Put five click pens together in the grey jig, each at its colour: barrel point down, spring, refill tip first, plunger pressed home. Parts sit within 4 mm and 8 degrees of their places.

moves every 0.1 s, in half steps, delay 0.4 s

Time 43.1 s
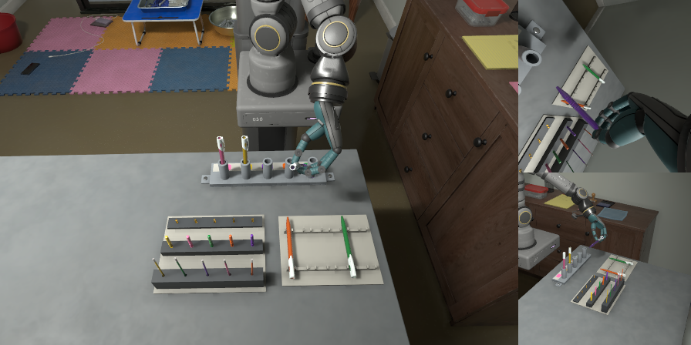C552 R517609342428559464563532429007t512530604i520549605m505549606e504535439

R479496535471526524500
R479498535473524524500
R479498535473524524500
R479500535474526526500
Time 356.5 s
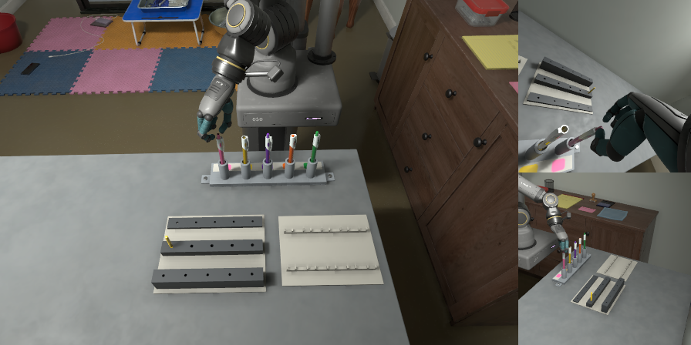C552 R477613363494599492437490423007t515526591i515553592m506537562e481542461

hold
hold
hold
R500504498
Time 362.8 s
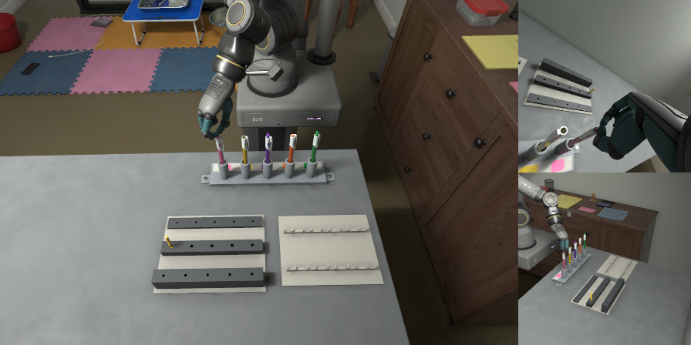C552 R477612363494599492437490423000t514531591i516545592m506538553e480543461

hold
R498504500
R498510500
R498510500
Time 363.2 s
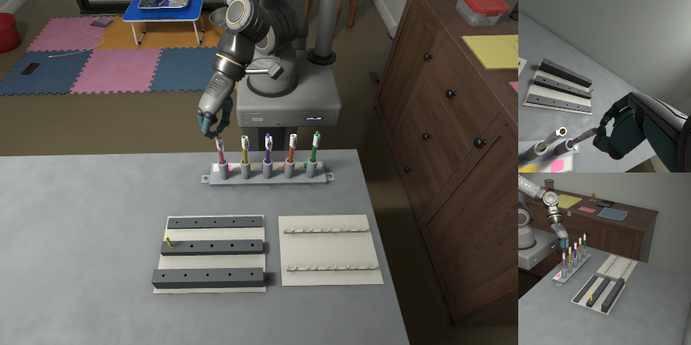C552 R477612363494599492437490423000t514531591i516545592m506538553e480543461

R500508498t502512494i502488492
Rt501504498i501496497
Rt500499500i500501500
Rt500498500
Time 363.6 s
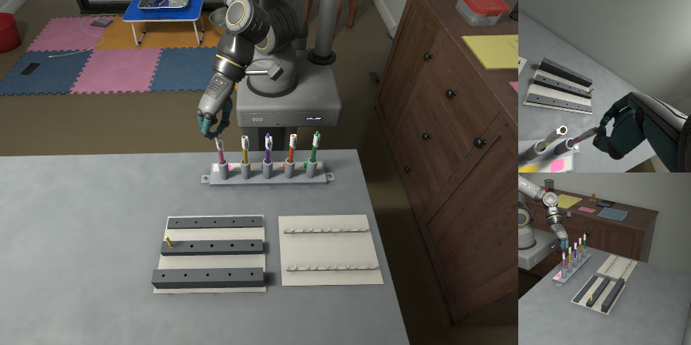C552 R477612363494599492437490423000t514531591i516545592m506538553e480543461

Rt500497500i500503500
Rt500497500i500503500
Rt500495500i499508500m500499504
Rt500497500m500500505
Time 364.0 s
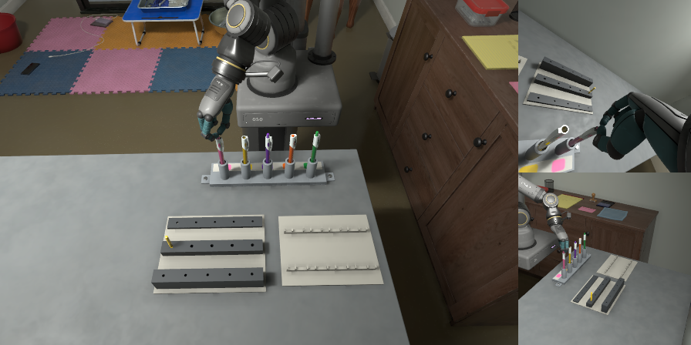C552 R477613363494599492437490423000t515531591i516545592m506538553e481543461

hold
Rm499500505
hold
Rm500499504
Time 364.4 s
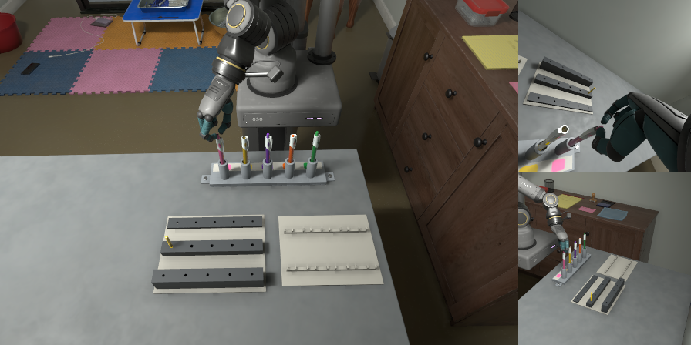C552 R477613363494599492437490423004t514527591i516550592m506537555e481543461

hold
R500504500
R500506500
hold
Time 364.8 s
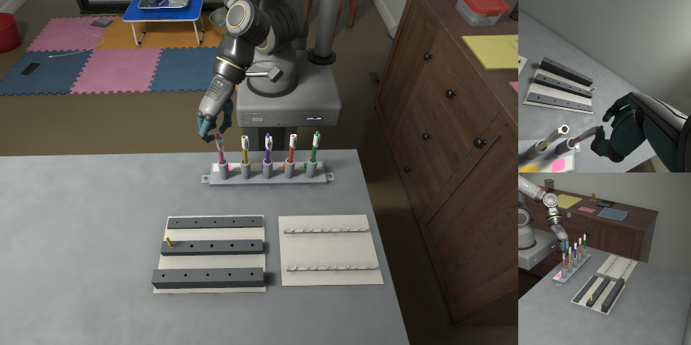C552 R477613363494599492437490423007t514526591i515554592m505537561e481543461

R500500498
R500496498
R500494498
hold
hold
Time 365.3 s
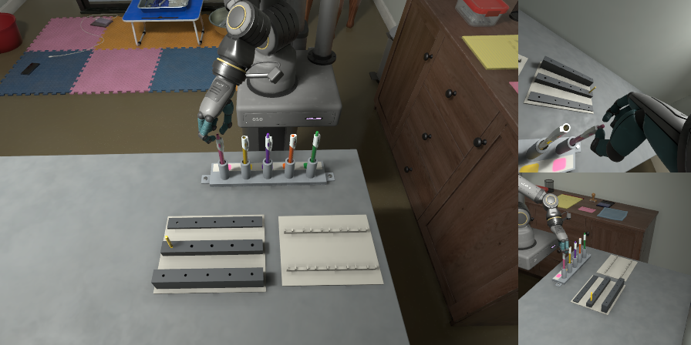C552 R477614363494599492437490423007t514526591i515554592m506537562e481542461

hold
R500504498
R497506496
hold
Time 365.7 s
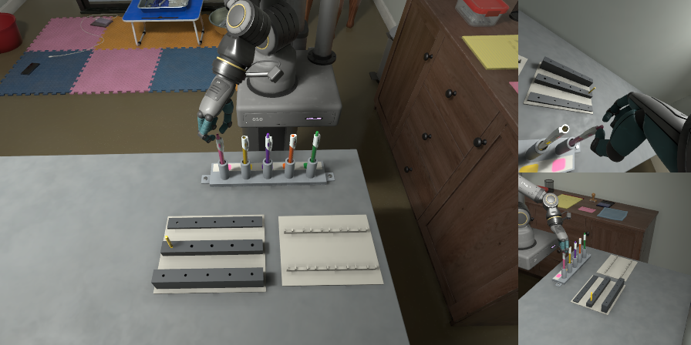C552 R477613363494599492437490423007t514526591i515554592m506537562e481543461

R500500498
R500496498
R500494498
hold
hold
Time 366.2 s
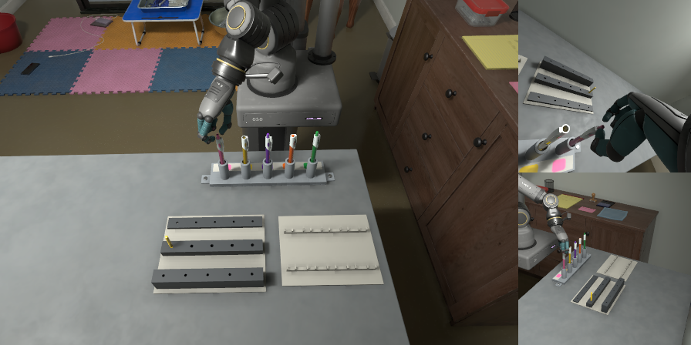C552 R477614363494599492437490423007t514526591i515554592m506537562e481542460

hold
Rt500502500i500496500
Rt500504500i500494500
hold
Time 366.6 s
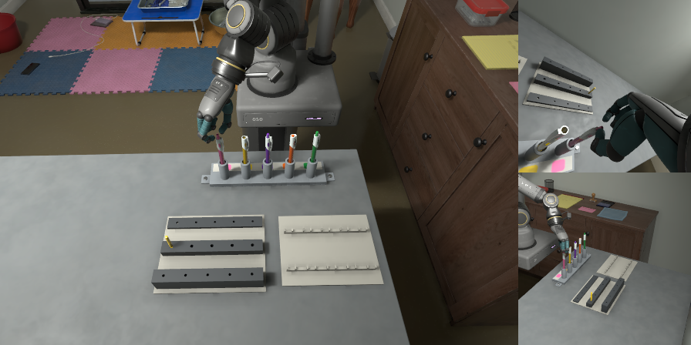C552 R477613363494599492437490423007t514526591i515554592m506537562e481542461

Rt500503500i500494500
Rt500502500i501494499
Rt500502500i501494499
Rt500503500
Rt500499500i500499500
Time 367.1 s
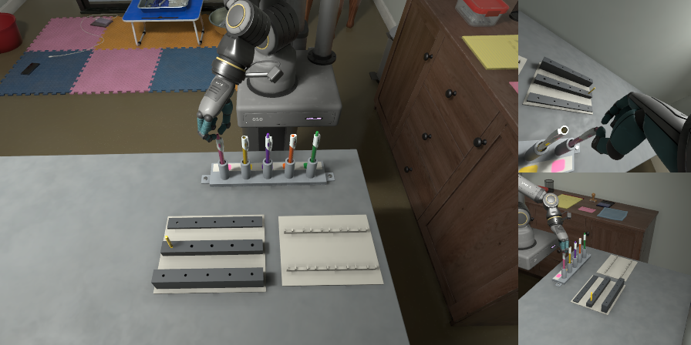C552 R477613363494599492437490423001t514529591i515549592m506537562e481542461

Rt500502498i500498498m500500499
Rt501503498i501497498m500500497
Rt501504498i501496498
Rm500500497
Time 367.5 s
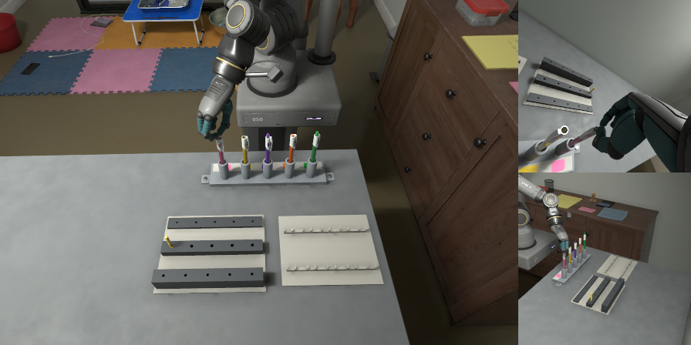C552 R477613363494599492437490423000t514530591i516544592m506537562e481542461

Rm500500497
hold
Rm500500497
hold
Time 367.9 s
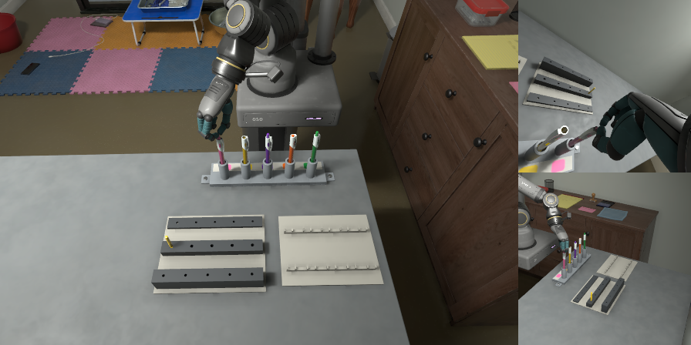C552 R477613363494599492437490423000t515530591i516544592m506537560e481542461

hold
R500502500t501506497i501495497
R500506500t501510495i501491494
R500508498t502515491i502487490
R500510498t502516490i502486489m500501498
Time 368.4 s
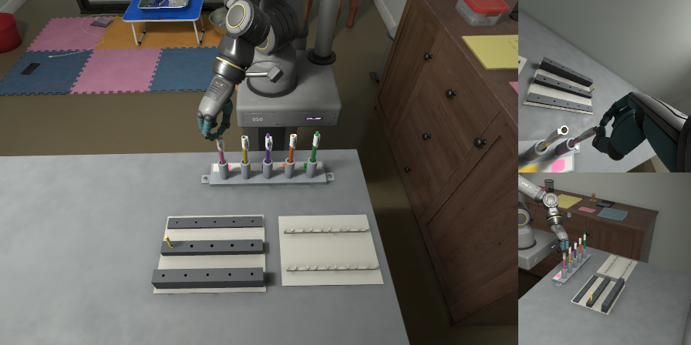C552 R477613363494599492437490423000t515530591i516543592m506537556e481542461

R500508498
R500508498
R498506498m500500499
R498506498
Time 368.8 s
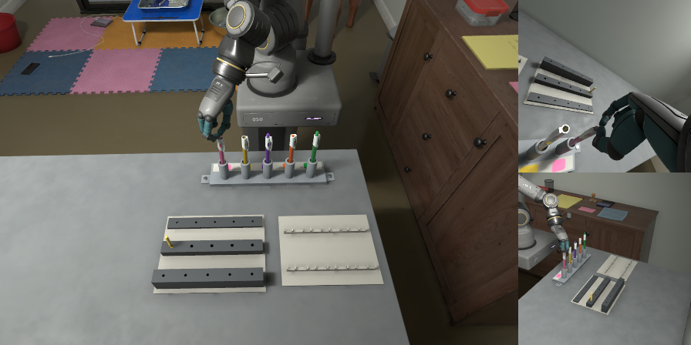C552 R477614363494599492437490423000t515530591i517543592m506537556e481542460

R500508498
R500508498
hold
R500508498
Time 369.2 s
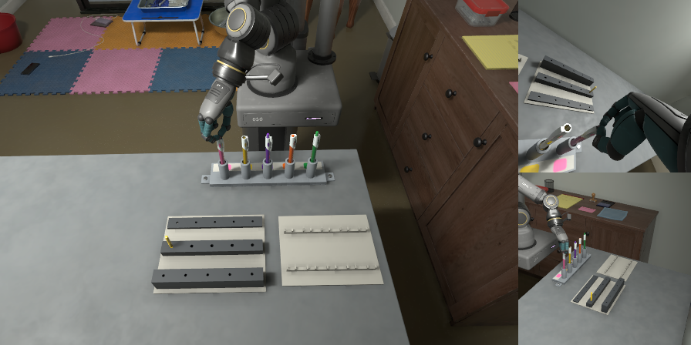C552 R477615363494599492437490423000t514530591i516543592m506538554e482542460

hold
hold
hold
R498504498
R498500498
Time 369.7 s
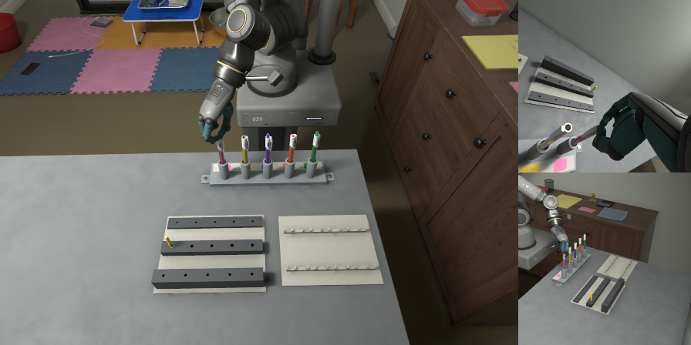C552 R477615363494599492437490423000t514530591i516544592m506538553e482542460

R498498498
hold
R500498498
hold
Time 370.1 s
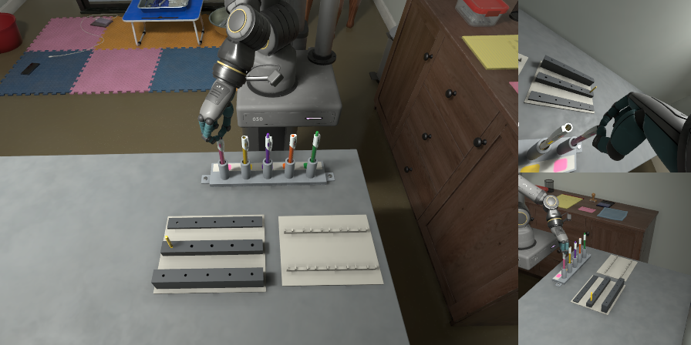C552 R477615363494599492437490423000t514530590i516544592m506538553e482542460

hold
hold
R500498498
R500496498
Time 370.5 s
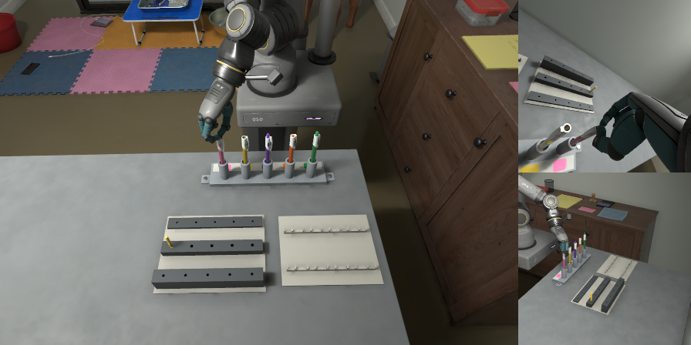C552 R477615363494600492437490423000t514530591i516543592m506538553e482542460

R498494498
R498494498
R500492498t503515492i503487491m500500499
R500492500t503514492
R500490500e490506503
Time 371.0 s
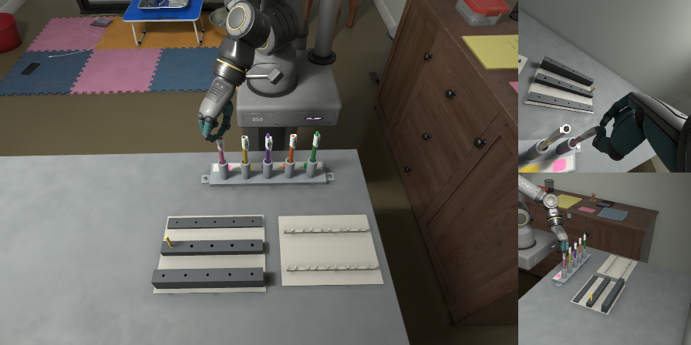C552 R477614363494599492437490423000t514530591i516543592m506538553e482542460

R500490498t502510495i502491494
Rt501508496i501493495
hold
hold
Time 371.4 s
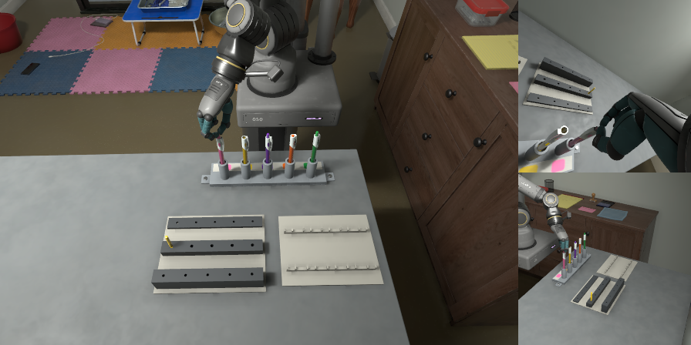C552 R477613363494599492437490423000t515530591i516543592m506538553e481542461

Rt500507497i498495498
Rt501508496i498495497
Rt501509496i498494497
Rt502505497i499497497m500500502
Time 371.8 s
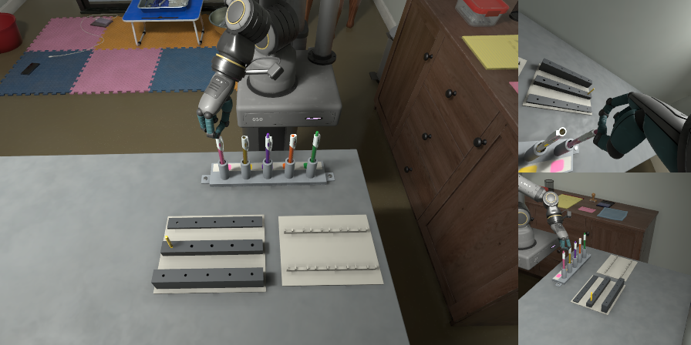C552 R477612363494599492437490423000t515533589i519540590m506538552e480543461

Rt502498500i499505500m500499505
Rt501493501i498512501m500497507
Rt501492501m500499507
Rt500494501m499500505
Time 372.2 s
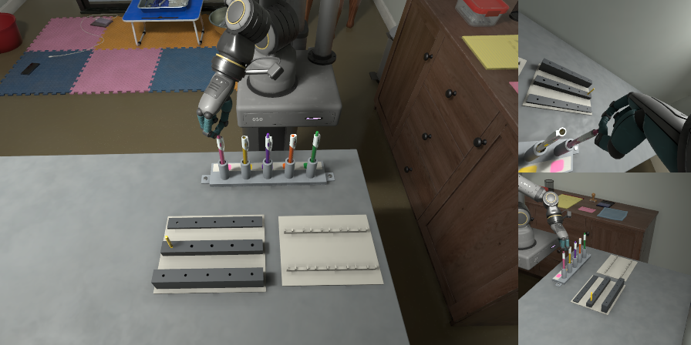C552 R477612363494599492437490423000t513534590i517541591m506538552e480543461

Rm499501504
hold
hold
hold
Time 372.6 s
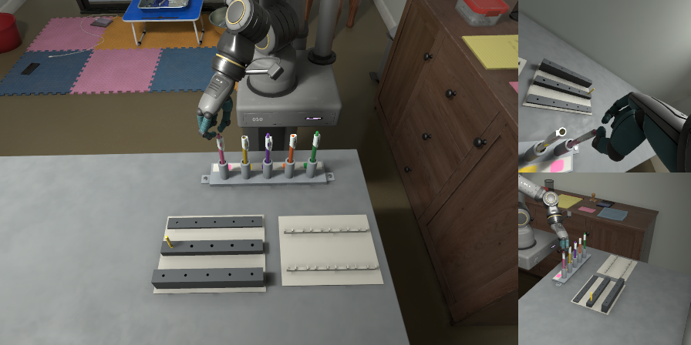C552 R477612363494599492437490423003t515528590i515551592m506535560e480543461

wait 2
R498502500
R500506500
R500510500
R502512498
R500510498
hold
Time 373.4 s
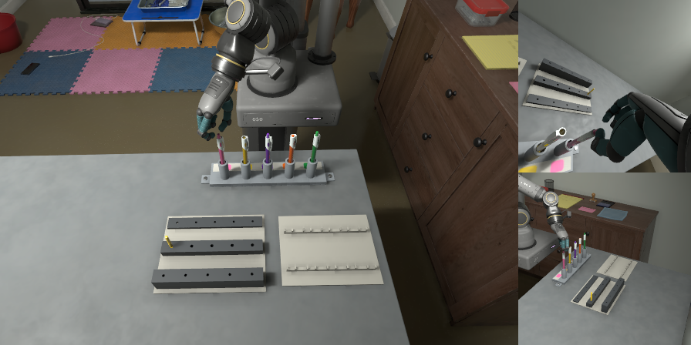C552 R477612363494599492437490423006t515526591i515553592m505536563e480543461

hold
hold
R500500500
R502500500t500504500i500497500
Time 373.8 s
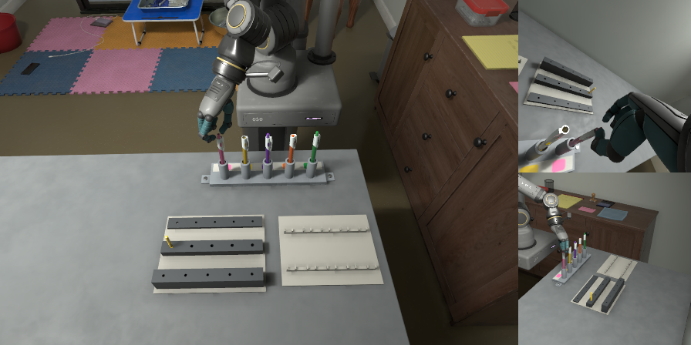C552 R477613363494599492437490423006t515526591i515553592m505536563e481542460

Rt500506500i500495500
R500500500t500506500i500495500
Ri500495500
Ri501495500
Rt500502500i501495500
Rt500501500i501495499
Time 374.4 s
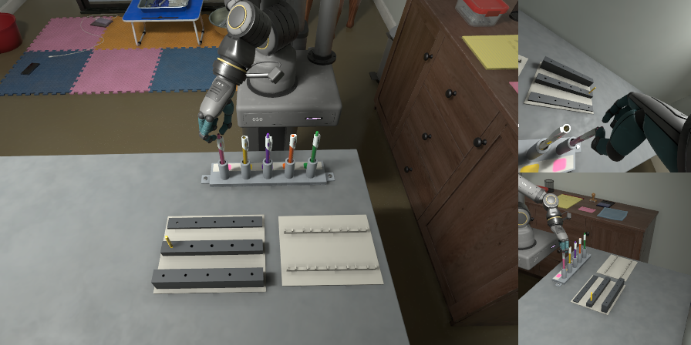C552 R478614363494599492437490423003t515528591i515551592m505536563e481542461

Rt500501498i500498498m500500499
Rt500502497i500497497m500500497
Rt500504497i500496497
Ri501496498m500500497
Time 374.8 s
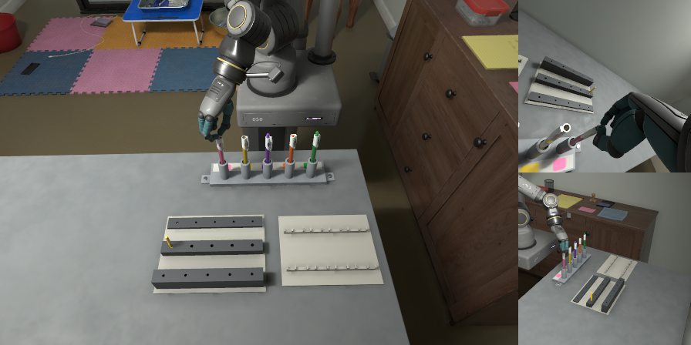C552 R477614363494599492437490423000t515532591i516546593m505536563e481542461

Rm500500497
hold
hold
Rt500504499m500500498
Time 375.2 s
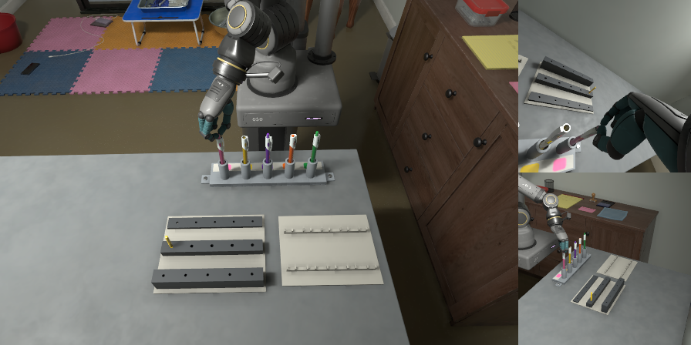C552 R477614363494599492437490423000t515531590i516545592m505536560e481542461

Rt501508497i501493496m500501498
R500498498t502513494i502488493
R500494498t502516491i503485490m500501498
R500492498i503485489
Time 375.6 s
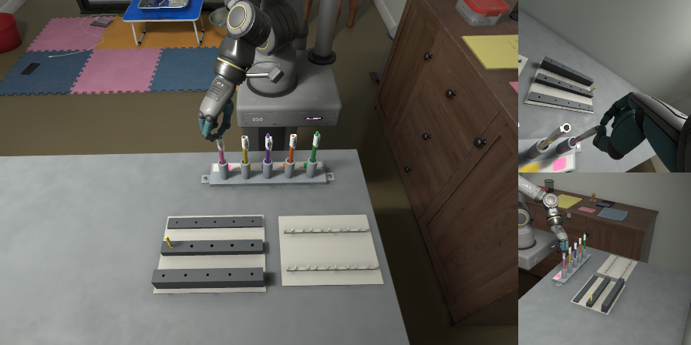C552 R477614363494599492437490423000t515531590i516545592m505536558e481542461

R500490498i503484489m500500498
R500490498t502514491i503486490m500500498
Rt502510494i502490493
R500496500t501508496i501492495
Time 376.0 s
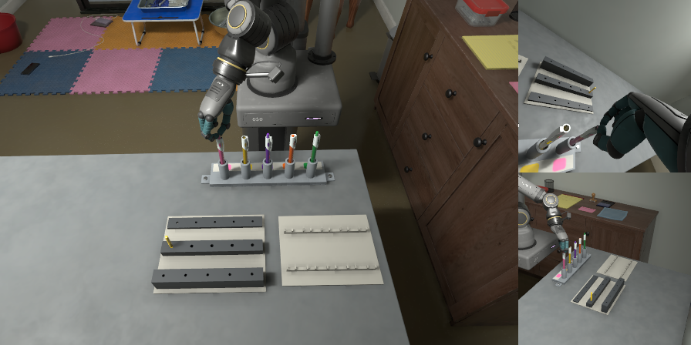C552 R477613363494599492437490423000t515532591i516546593m505537556e481542461

hold
hold
hold
R500506498
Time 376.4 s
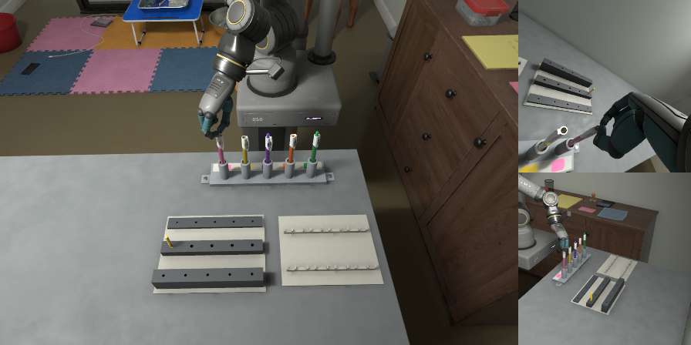C552 R478612363494599492437490423000t515532591i516545593m505537553e480543461

R500510498
R500512498
R500508498t501506497i501494496
Rt500502499i500498499
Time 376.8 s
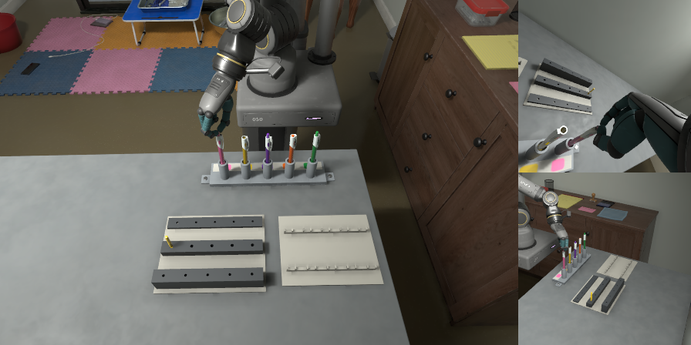C552 R478612363494599492437490423000t514532591i515545593m505537553e480543462

Rt500499500i500501500
Rt500498500
Rt500497500i500502500
Rt500497500i500503500
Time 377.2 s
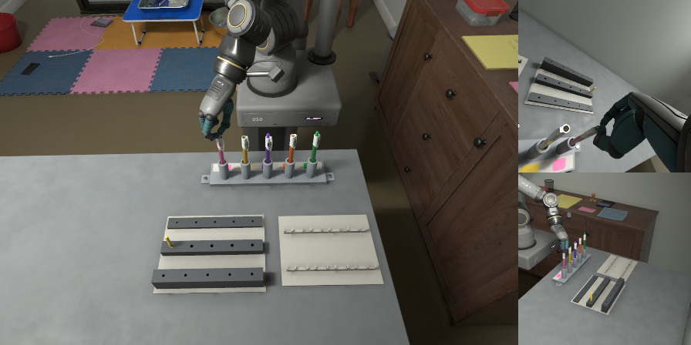C552 R478613363494599492437490423000t514532591i515545593m505537553e481542461

Rt500494500i499507500m500499503
Rt500496500i499506499m500500505
Rm500500505
Rm500500505
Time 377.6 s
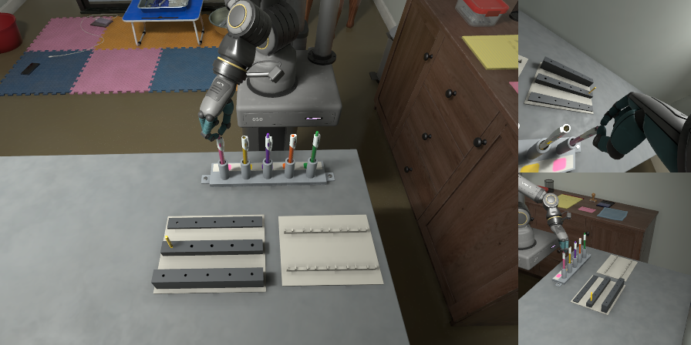C552 R478613363494599492437490423000t514530591i515546593m505537553e481542461

Rm500500505
Rm500499503
R498498498m500500502
R497484494t500500499m500500501
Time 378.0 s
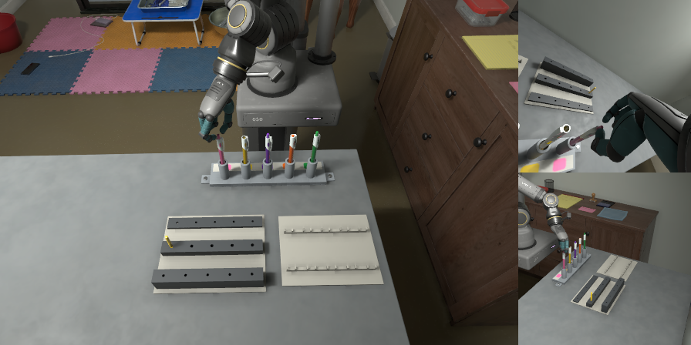C552 R478613363494599492437490423007t514526591i515553592m505537557e481542461

R491470483500504500500
R477472455500510500500m500500501e514484459
R463486429500514500500
R461500427500514500500
